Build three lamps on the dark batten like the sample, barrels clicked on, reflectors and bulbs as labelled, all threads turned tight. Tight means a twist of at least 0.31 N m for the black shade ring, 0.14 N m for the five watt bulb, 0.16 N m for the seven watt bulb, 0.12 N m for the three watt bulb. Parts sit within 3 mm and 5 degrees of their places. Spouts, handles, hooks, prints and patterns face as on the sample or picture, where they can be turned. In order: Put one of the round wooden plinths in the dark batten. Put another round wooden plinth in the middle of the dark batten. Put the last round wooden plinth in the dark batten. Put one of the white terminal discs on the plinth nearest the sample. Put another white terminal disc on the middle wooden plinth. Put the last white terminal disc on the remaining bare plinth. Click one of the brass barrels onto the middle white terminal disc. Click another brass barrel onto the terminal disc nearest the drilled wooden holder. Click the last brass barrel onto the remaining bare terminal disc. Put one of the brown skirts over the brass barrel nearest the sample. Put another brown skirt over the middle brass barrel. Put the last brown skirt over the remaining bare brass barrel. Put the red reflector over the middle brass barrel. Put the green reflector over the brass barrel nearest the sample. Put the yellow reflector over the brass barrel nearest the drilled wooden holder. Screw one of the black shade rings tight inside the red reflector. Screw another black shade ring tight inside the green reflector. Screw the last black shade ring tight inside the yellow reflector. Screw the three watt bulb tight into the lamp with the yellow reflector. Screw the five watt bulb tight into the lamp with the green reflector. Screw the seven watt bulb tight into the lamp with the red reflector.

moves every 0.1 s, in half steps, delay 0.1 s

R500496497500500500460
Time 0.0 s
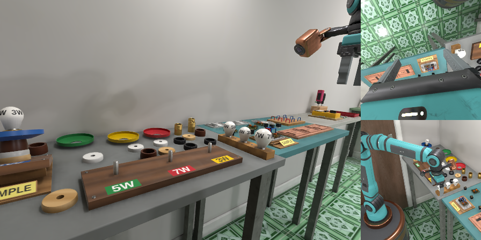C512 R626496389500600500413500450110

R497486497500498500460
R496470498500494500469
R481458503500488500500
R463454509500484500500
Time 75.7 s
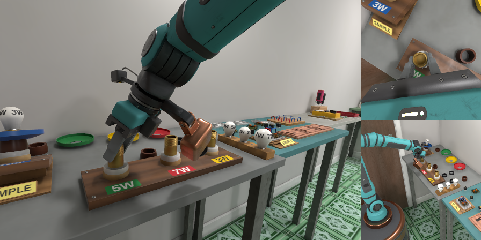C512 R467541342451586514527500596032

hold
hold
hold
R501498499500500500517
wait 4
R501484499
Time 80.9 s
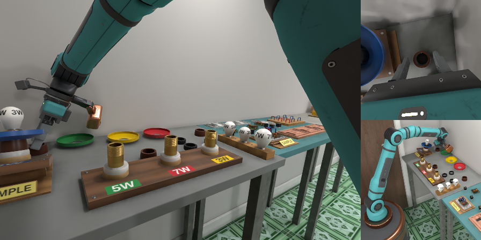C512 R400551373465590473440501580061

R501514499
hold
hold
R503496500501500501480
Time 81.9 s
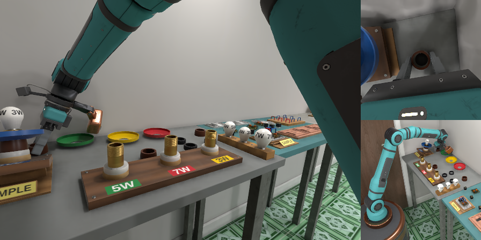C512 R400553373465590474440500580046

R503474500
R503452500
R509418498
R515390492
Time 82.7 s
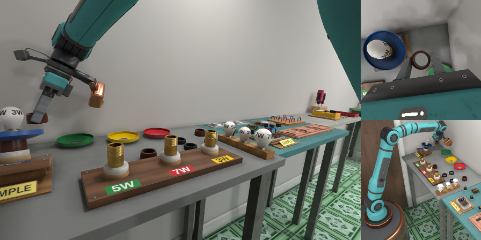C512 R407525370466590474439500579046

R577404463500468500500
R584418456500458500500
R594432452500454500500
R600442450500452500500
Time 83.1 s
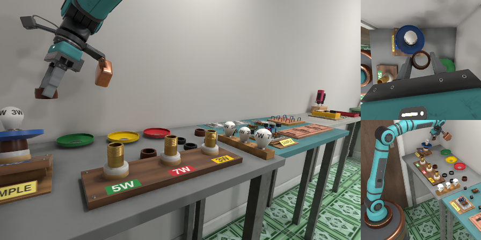C512 R420510362472590467423499563046

R607452449499452499500
R609458447499452499500
R612464447499452499500
R612468447500452500500
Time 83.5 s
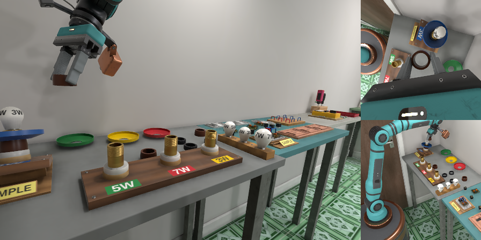C512 R439503353483590460408500539046

R613472449500452500500
R612482447500452500500
R604508451500452497500
R596538457500452497500
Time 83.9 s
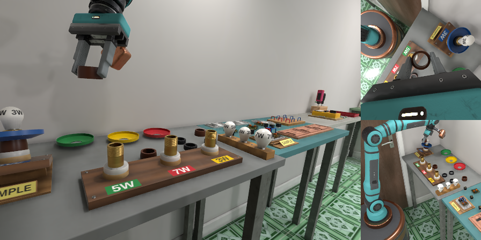C512 R458500344495590457401499510046

R569574469500452497500
R545598484500452500500
R522612494500452500500
R511612498500454500500
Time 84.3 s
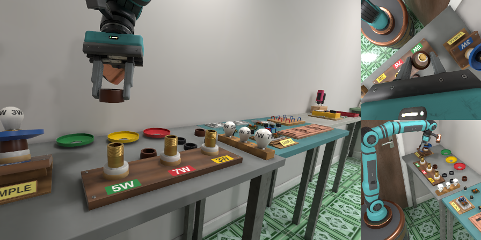C512 R468515341508590457402500481046

R507594499500462500500
R504572499500472500500
R504540499
R503516500503494500500
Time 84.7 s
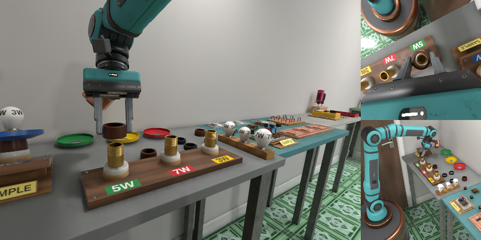C512 R468529341516590459407500463046

hold
hold
hold
R501506499499500501500
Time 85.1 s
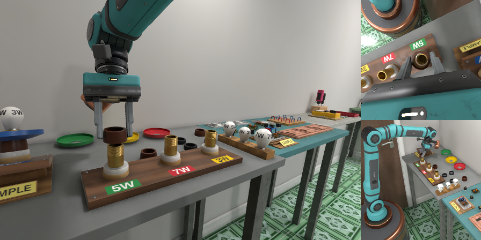C512 R468530341517590460407500462046

R501516499497500500500
R501528499
R501534501
R501544501
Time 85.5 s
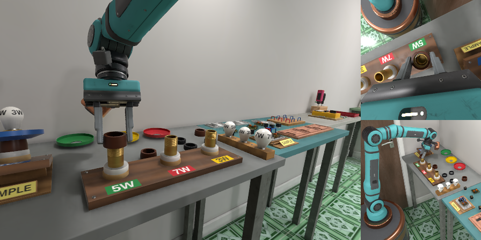C512 R468535341517590459408500462046

R503552500
R501550499
R501536499501500501515
R501518499
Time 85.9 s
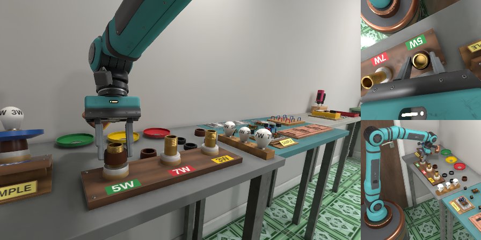C512 R468543341517590459408500462046

hold
hold
R501494499
R501478499
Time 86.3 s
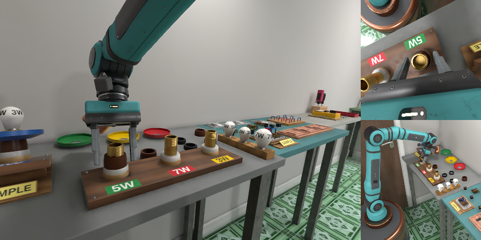C512 R468544341517590459408500462061

R501458501
R504430507508498503500
R508416517514496506500
R519428542522494510500
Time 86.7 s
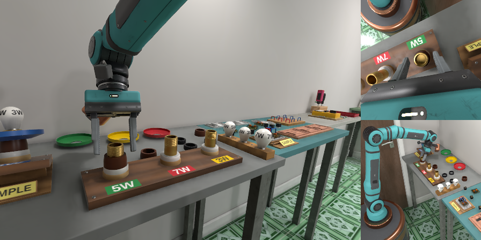C512 R469535342515592463408500461061

R531462569526492511500
R540502598532490514500
R545530613535488517500
R547548614536488519500
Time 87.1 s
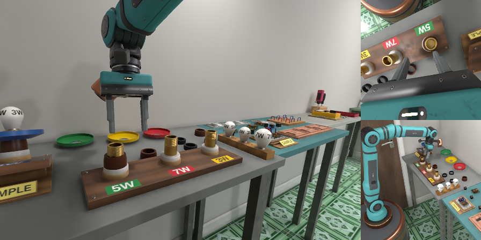C512 R474532357509598480410500456061

R542554605535490517500
R530556575529492514500
R518552543521494511500
R509536516
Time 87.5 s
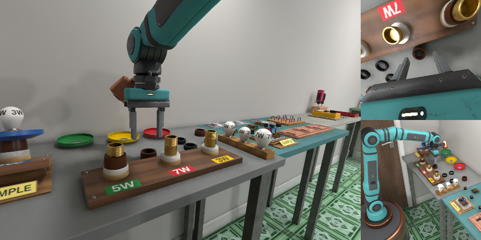C512 R480542372501600497413499451061

R504516504
hold
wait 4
R499500499
hold
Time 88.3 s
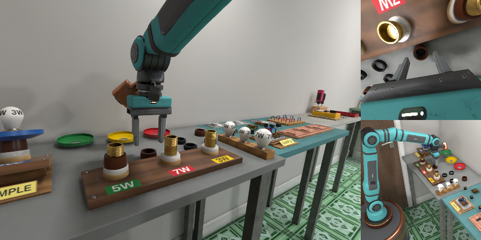C512 R480544372500600499413499451061

hold
R501498499
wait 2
R503512500501500499500
R503528500503498500500
R503544500
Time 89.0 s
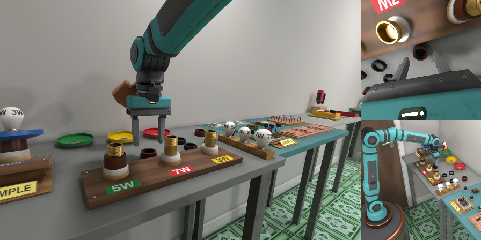C512 R480545372500600500413500451061

R503546500
R501540499
R501530499
R501516499
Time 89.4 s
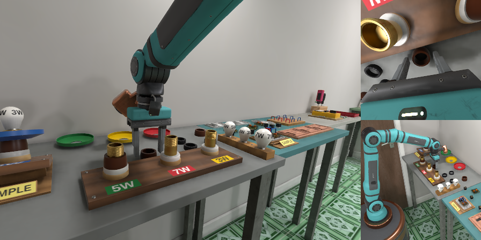C512 R480553372500600500413500450061

hold
hold
R501496499501500499480
hold
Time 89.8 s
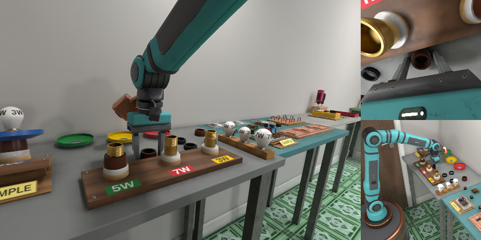C512 R481555372500600500413500450059

hold
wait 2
R501496499
R501490499
R501474499
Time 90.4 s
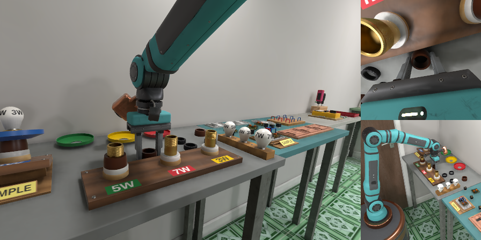C512 R481555372500600501413501450045

R503454497
R509424492
R519400485
R538388471
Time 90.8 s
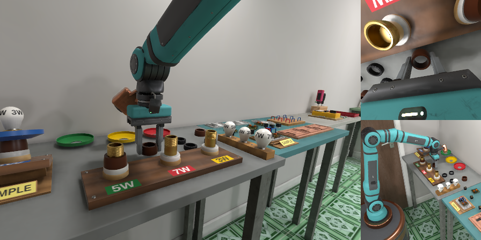C512 R481546372500600501413501450045

R557394459
R569420451
R569452451
R551490461
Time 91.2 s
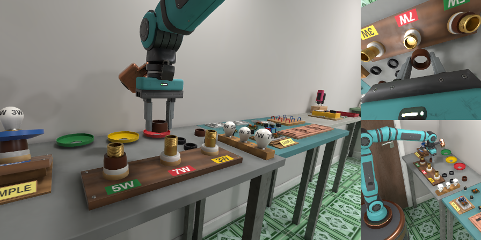C512 R491529365500600501413501450045

R532516476
R515520489
R506512495499500499500
R503502497
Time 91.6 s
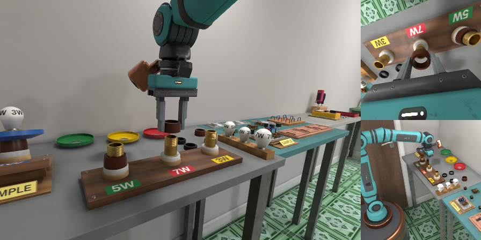C512 R496531361500600501413501450045

hold
hold
R500506500
R500516500
R499526499499500501500
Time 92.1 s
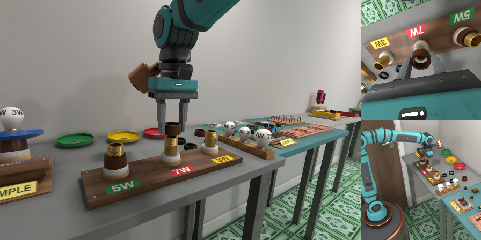C512 R496532361501600500413501450045

R499534499
R500546497
R501554499
R501550499
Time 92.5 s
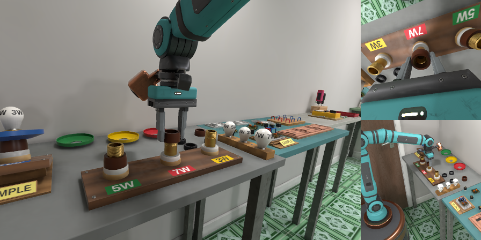C512 R496539361500600500413500450045

R501536499501500501515
R501518499
hold
hold
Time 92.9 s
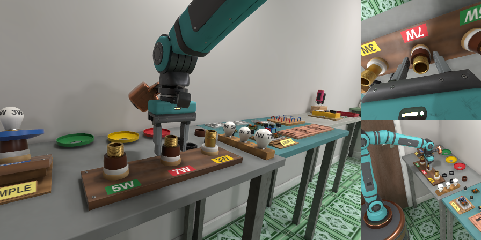C512 R496545361500600500413500450060

R500496497
R500480497
R500458500
R503426506500498500500
R508408517500494500500
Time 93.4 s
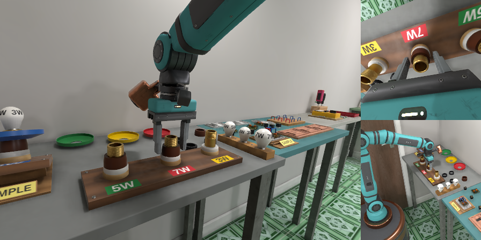C512 R496541361500600500414500450060

R518416543500490500500
R529442574500486500500
R539478602500484500500
R544502617500484500500
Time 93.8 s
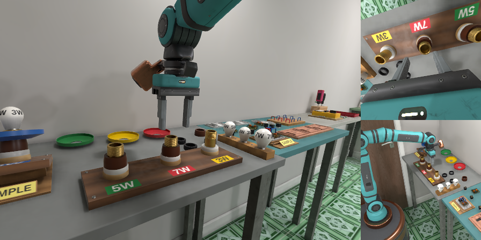C512 R499528370500600500417500444060

R548516624500484500500
R548518627500484500500
R548518627501484499500
R546518625501484499500
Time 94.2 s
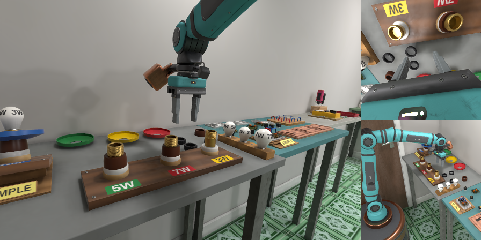C512 R507531392499600499423499436060

R548518624501484499500
R548518624501482499500
R548516624501484499500
R548518624501484499500
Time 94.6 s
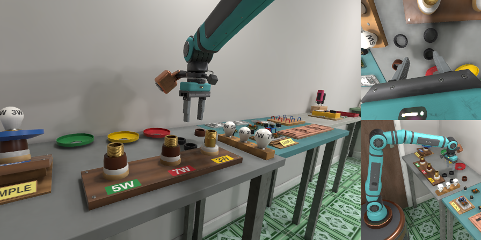C512 R516534414500600500430499429060

R544522617500484500500
R537528604500486500500
R526536574501488501500
R515540540503492500500
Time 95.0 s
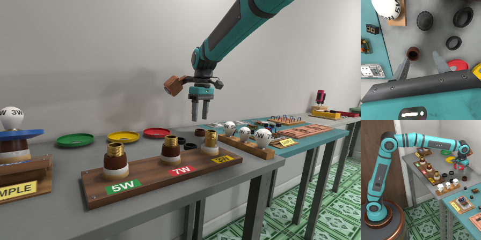C512 R523539434500600499437499423060

R506528513
R501512501
hold
hold
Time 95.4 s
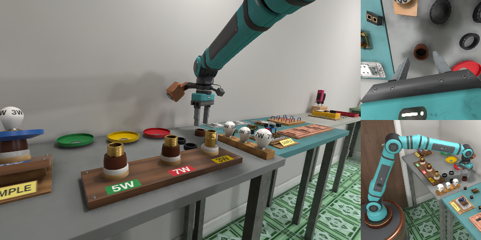C512 R524544438500600500439500421060

hold
hold
hold
R497496497
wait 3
R500514497
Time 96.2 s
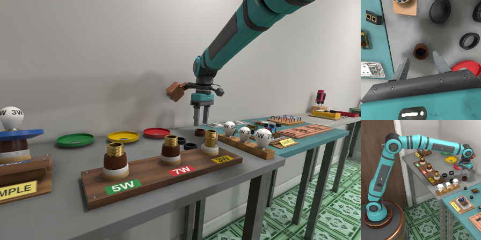C512 R524544438500600500439500421060

R500530497499500499500
R500546497
R500548497
R500538497
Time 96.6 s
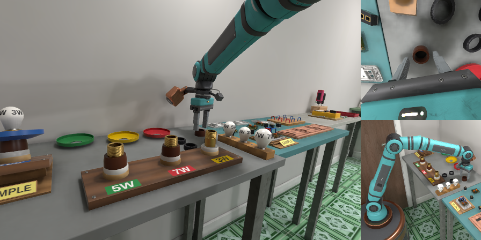C512 R524551438500600499439499421060

R500528497
hold
hold
R499498499
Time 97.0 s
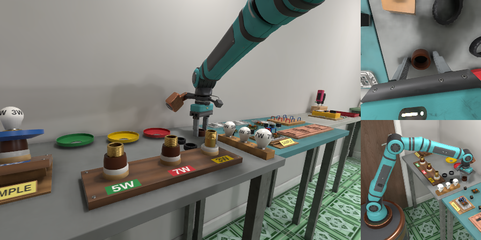C512 R524555438500600499439500421060

R499498499501500499480
hold
hold
hold
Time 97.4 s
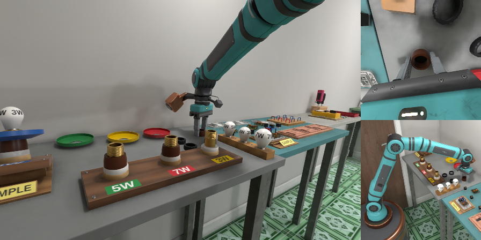C512 R524555438501600500439500421046

hold
R500494497
R500490497
R499476496
R499458493
R500430479
R501412459
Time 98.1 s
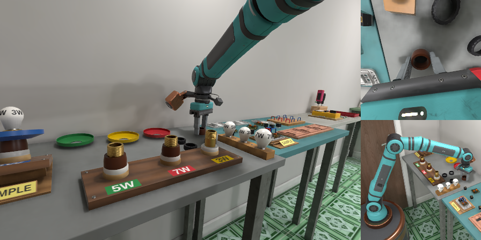C512 R524551437501600500439500421046

R501412426
R501428400
R500446381
R501458373
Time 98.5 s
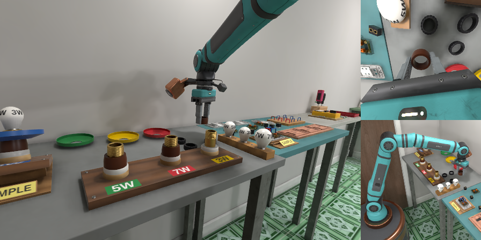C512 R524537424501600500439501421046

R499464371499500501500
R502466371
R502464371
R502466374
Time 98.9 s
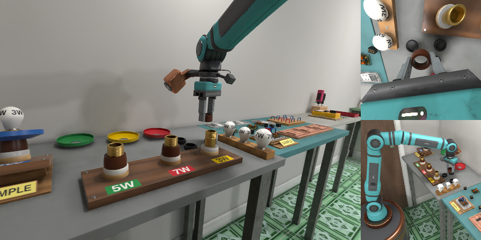C512 R525531402500600500439500421046

R500474384
R501488402
R501510432
R500526462
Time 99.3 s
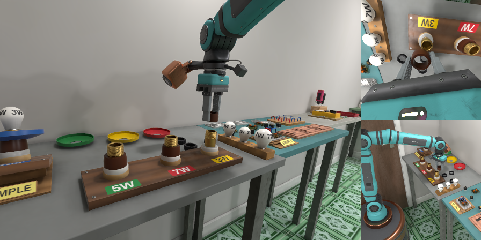C512 R525527383500600500439500421046

R501524483
hold
hold
hold
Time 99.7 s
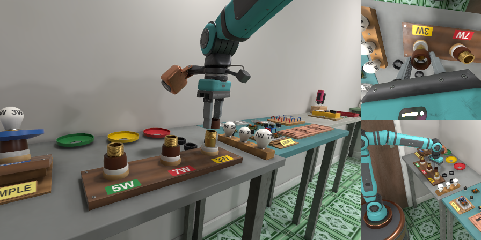C512 R525531380500600499439500421046

hold
hold
hold
R501498499
hold
R501500499
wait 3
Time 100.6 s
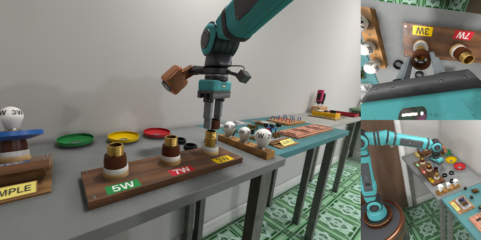C512 R525531380500600500439500421046

R500506500
R500516500
R499526499
R500534497
R500544497503500500500
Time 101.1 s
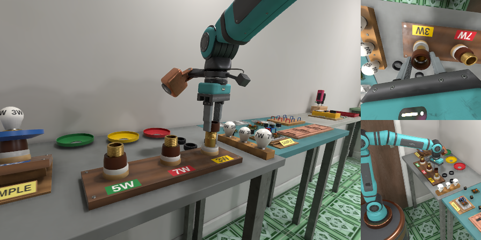C512 R525535380500600499439500421046

R501554499
R501548499
R500536497500500500515
hold
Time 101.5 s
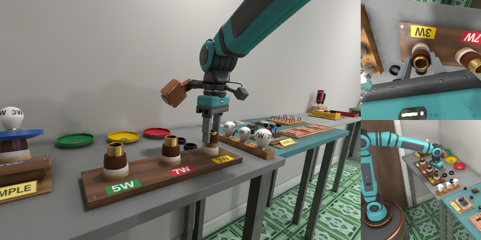C512 R525544380500600500439501421046

R500506497
hold
R501496499
R500478500
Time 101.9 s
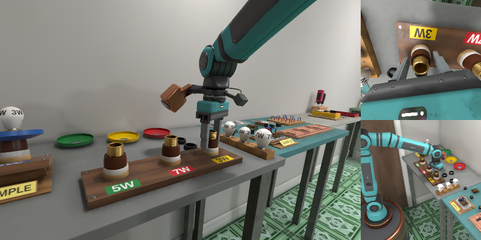C512 R525545380500600500439500421061

R500456500500498500500
R494424503500494500500
R484408509500486500500
R459420529500480500500
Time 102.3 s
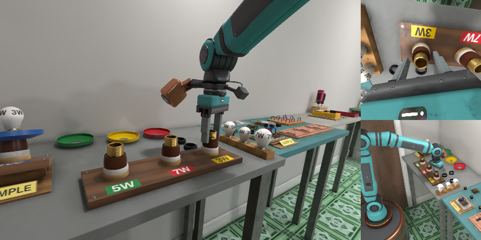C512 R525539380500600500440500420061

R433452548500476500500
R409490566500474500500
R396514576500472500460
R393524578500470500460
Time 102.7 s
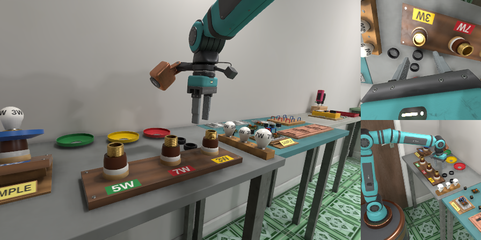C512 R513530389500600500453500412061

R391528580500470500463
R391528580500470500500
R391530580501470501500
R396532576501470501500
